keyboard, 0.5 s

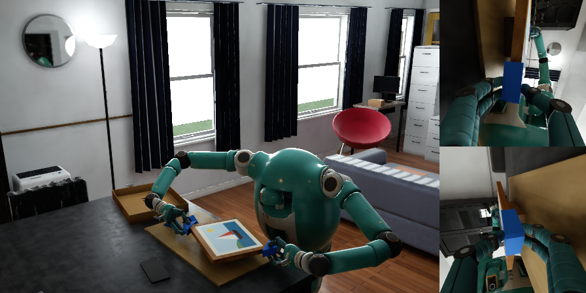R -153 794 1574, 72 22 -66, -16 98 15, 23, tips 0 -20 145, 12 20 146, -12 20 146. L 183 795 1368, -56 22 80, -12 -98 18, 23, tips 0 20 145, 12 -20 146, -12 -20 146. Base. Camera 1772, 0 27 96, 100 2 0

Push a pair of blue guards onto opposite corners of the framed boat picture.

R> d25 s11 x15 L> a25 w10 x15
